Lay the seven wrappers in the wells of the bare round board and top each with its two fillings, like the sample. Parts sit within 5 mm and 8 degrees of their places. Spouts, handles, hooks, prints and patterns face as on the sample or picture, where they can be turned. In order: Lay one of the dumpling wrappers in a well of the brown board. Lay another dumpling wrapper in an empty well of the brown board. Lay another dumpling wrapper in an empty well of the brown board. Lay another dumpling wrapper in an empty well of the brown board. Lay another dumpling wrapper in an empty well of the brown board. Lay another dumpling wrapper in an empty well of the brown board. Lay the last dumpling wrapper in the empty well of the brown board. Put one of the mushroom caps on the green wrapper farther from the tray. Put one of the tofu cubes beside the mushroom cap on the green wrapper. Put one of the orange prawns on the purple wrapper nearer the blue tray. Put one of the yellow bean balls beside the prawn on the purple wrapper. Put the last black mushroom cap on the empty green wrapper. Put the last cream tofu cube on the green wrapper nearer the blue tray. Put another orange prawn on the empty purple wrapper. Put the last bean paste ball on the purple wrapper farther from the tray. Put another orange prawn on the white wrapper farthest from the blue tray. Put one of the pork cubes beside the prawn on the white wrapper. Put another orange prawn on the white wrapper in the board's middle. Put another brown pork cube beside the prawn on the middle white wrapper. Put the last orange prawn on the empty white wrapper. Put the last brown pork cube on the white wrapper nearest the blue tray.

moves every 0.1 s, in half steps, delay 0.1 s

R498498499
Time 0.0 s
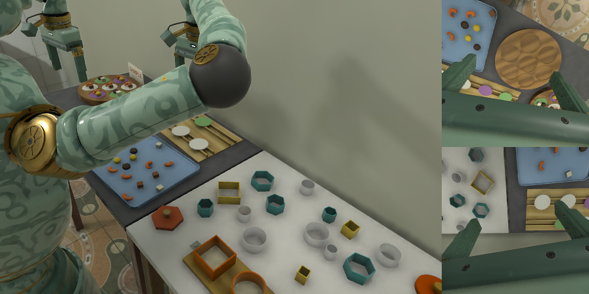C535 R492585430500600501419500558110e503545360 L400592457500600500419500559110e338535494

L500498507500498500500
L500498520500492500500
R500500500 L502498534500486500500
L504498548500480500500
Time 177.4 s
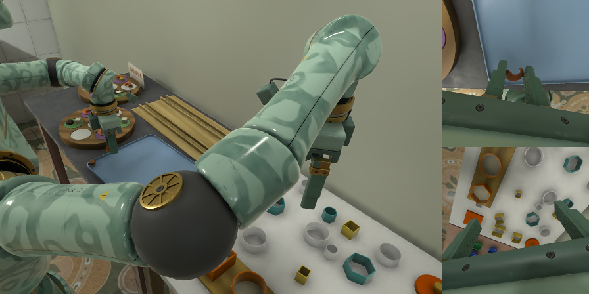C535 R541585350500600500513500599110e496552297 L422641442501600500542499409026e365604489

L397502580499550502500e357518509
L396502577500552503500e357510497
L405506569502548501500
L420512559502542501500
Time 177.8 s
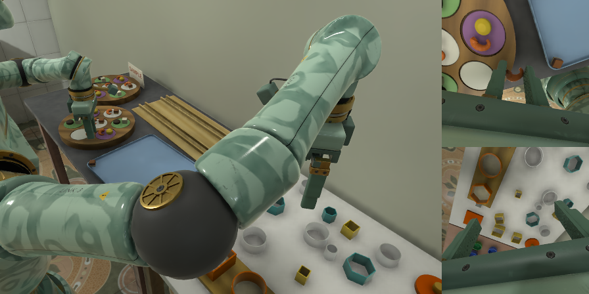C535 R541584350500600500513500599110e496552297 L401641459501600499506499400026e335607489

L439516547502532501500
L459516531502522501500
L478508516
hold
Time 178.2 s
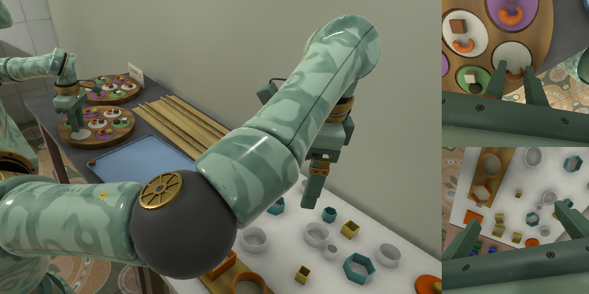C535 R541585350500600500513500599110e496552297 L390644468501600500485500401026e321606485

hold
hold
hold
L498510499500502500500
L498520499
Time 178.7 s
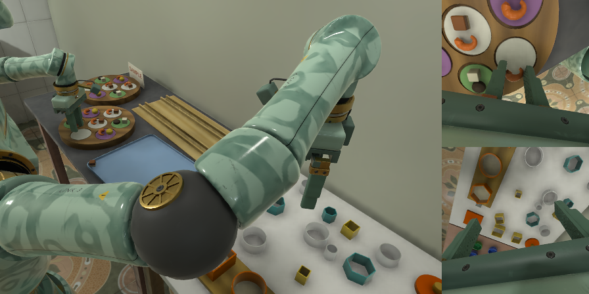C535 R541585350500600500513500599110e496552297 L390644468500600500485500401026e321606485

L498522499
L498518499
L500512500
L500508500500500500511
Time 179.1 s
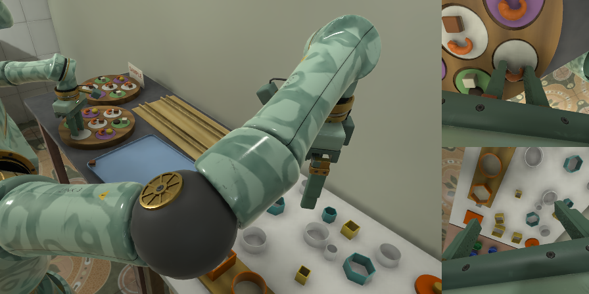C535 R541585350500600500513500599110e496552297 L389649468500600500484500401026e320609484

hold
L498502499
hold
hold
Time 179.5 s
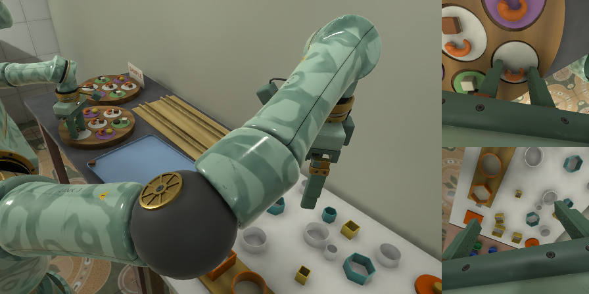C535 R541585350500600500513500599110e496552297 L389649468500600500484500401037e320609484

hold
L500480500
L505462494
L525462471500496500500
L547474445500488500484
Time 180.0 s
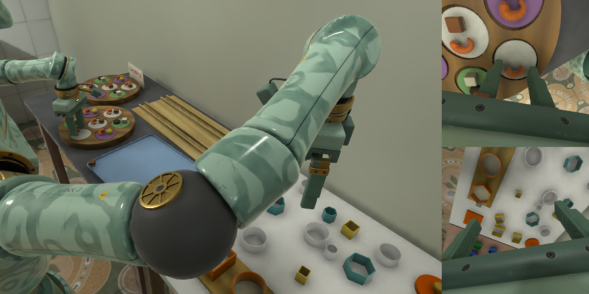C535 R540585350500600500513500599110e496552297 L390645467500600500484500401037e324606486

L565486418500480500500
L571496400500474500500
L563508397500470500500
L551520406500468500500e614518492
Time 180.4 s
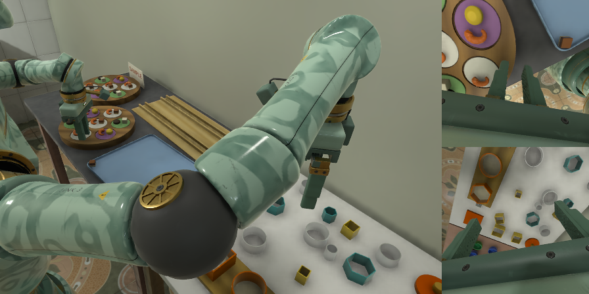C535 R541585350500600500513500599110e496552297 L404643449500600500500500400021e351607490

L534528428498474499500
L520530455498482499500
L509518479498490499500
L502506491
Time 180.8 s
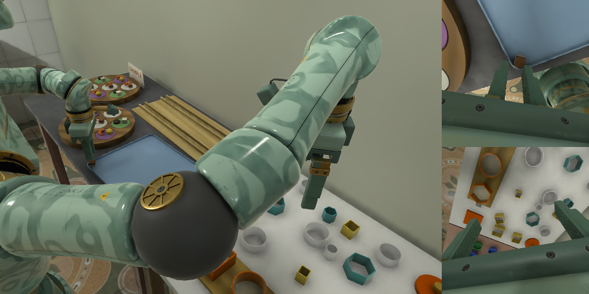C535 R541585350500600500513500599110e496552298 L410648436500600500517500401021e363612487

L500500497
hold
L500500500
L500506500
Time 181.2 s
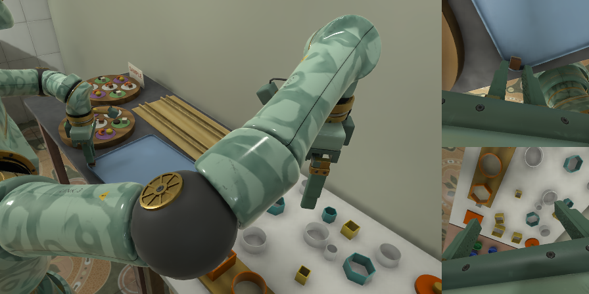C535 R541585350500600500513500599110e496552297 L411649435500600500518500402021e363612486

L498512499
L498516499
L498516499
L500510500
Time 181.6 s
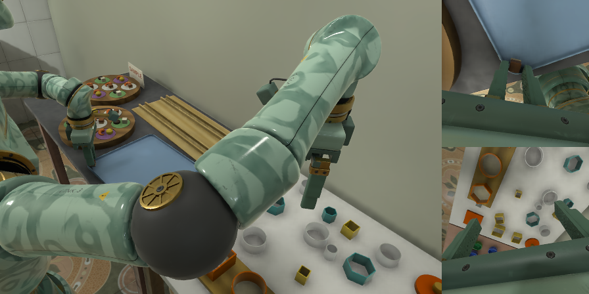C535 R541585350500600500513500599110e496552297 L411652435500600500518500402021e362615485

L500506500
hold
hold
L498498499500500500497
L498500499500500500496
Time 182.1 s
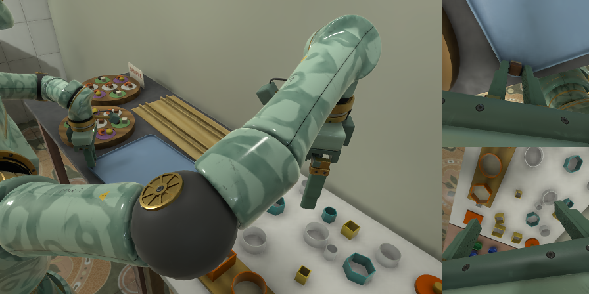C535 R541585350500600500513500599110e496552297 L411653435500600500518500402021e361616485

hold
L500500500500500500497
hold
hold
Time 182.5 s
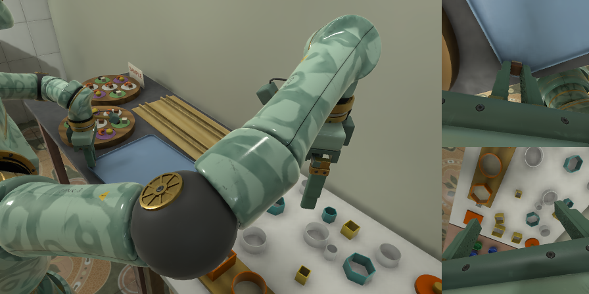C535 R541585350500600500513500599110e496552297 L411653435500600500518500402015e361616485

hold
hold
L503484502
L505466506
L505450514
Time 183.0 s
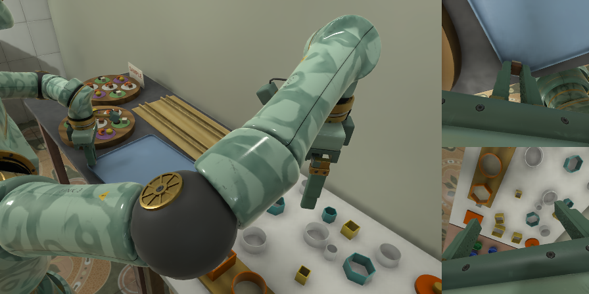C535 R541585350500600500513500599110e496552297 L411649436500600500518500402015e363612486

L501442526
L488450552500504500500e464464518
L473466575500506500500e426482514
L457484590500506500500e401494508
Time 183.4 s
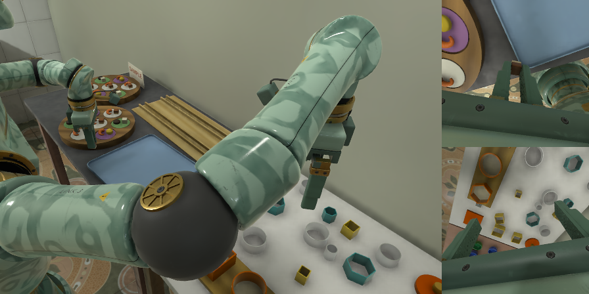C535 R541585350500600500513500599110e496552297 L409639447500600500515500401015e355605490

L445498592500506500500
L443506582500506500500
L448510568502506501500
L460514550502504501500
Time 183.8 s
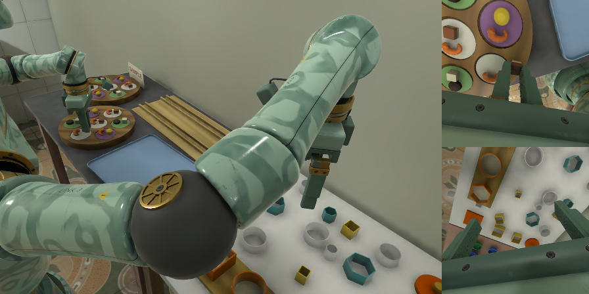C535 R540585350500600500513500599110e496552297 L398640464500600500511499401015e333604489

L473514532
L488508516
L496502505
hold
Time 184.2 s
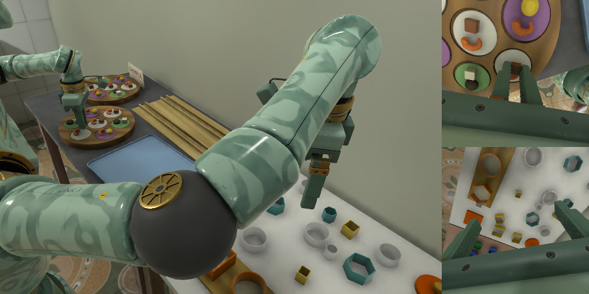C535 R541585350500600500513500599110e496552297 L395642469500600500510500401015e327604488

L498500499
L498502499500502500500
L498508499
L500516500500504500500
L500520500
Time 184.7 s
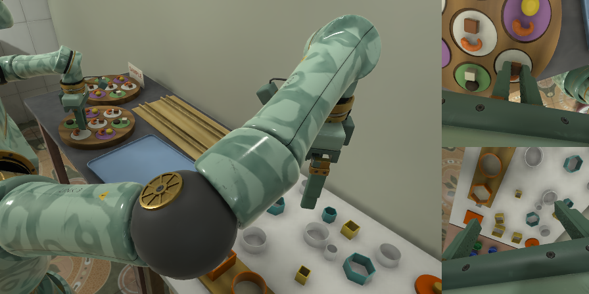C535 R541585350500600500513500599110e496552297 L395643469500600500509500400015e327606487

L500518500
L498514499
L498508499500500500507
hold
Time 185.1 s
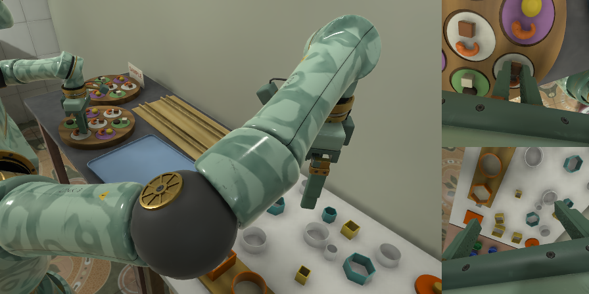C535 R541585350500600500513500599110e496552297 L395647469500600500508500400015e326608486

L500500500
hold
hold
hold
L498482499
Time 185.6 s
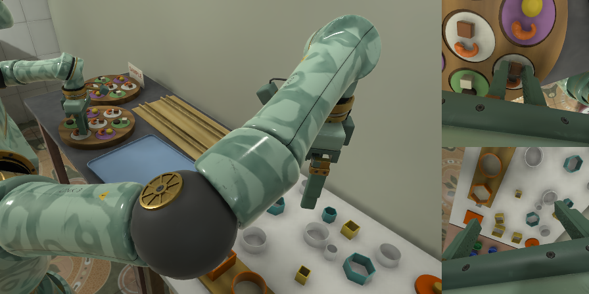C535 R541585350500600500513500599110e496552297 L395647469500600500508500400022e326608486

L498464499
L501444498
L501430498500500500540
L503414502500500500540
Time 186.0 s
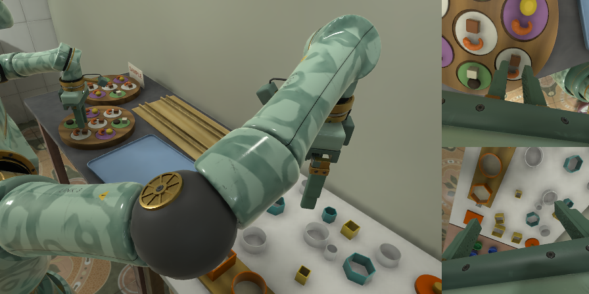C535 R541585350500600500513500599110e496552297 L395636469500600500508500400031e328601489

L508400506500500500540e521428519
L519394515500500500539e525410517
L532398527e532404511
L556428545e546426510
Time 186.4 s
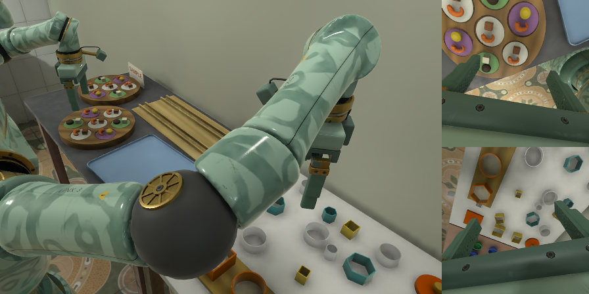C535 R541584350500600500513500599110e496552297 L399615472500600500508500400099e334583492

L577462561e562456507
L580486566e568488506
L571496559
L555500544
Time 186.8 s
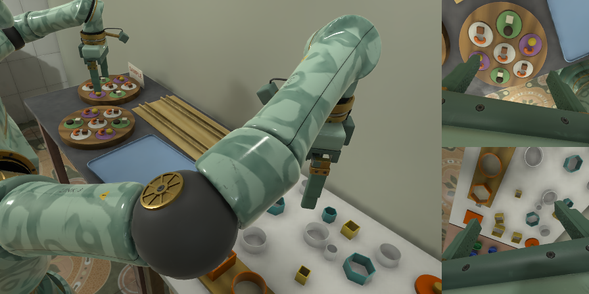C535 R541585350500600500513500599110e496552297 L415610485499600499508499400099e347578493

L538498529
L519500515
hold
hold
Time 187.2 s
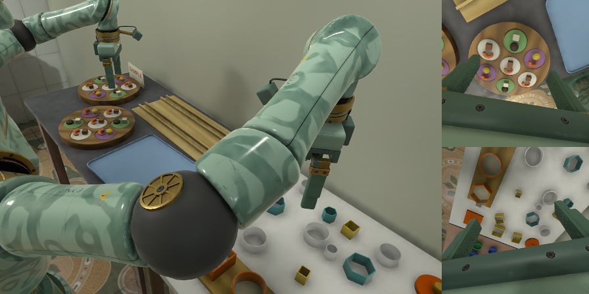C535 R541585350500600500513500599110e496552297 L420610489500600500508500400099e352578493

hold
hold
hold
hold
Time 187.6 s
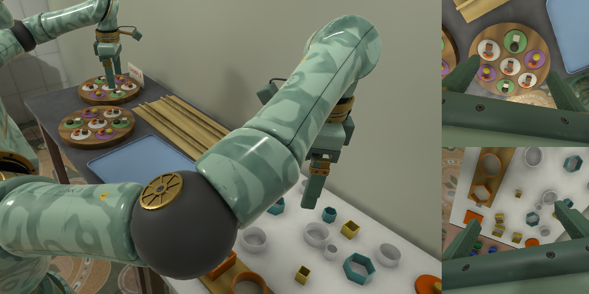C535 R541585350500600500513500599110e496552297 L420610489500600500508500400099e352578493

hold
hold
hold
hold
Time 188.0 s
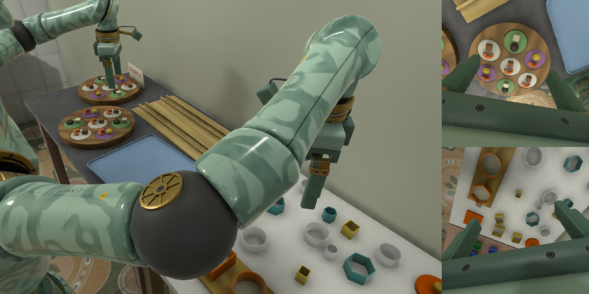C535 R541585350500600500513500599110e496552297 L420610489500600500508500400099e352578493

done
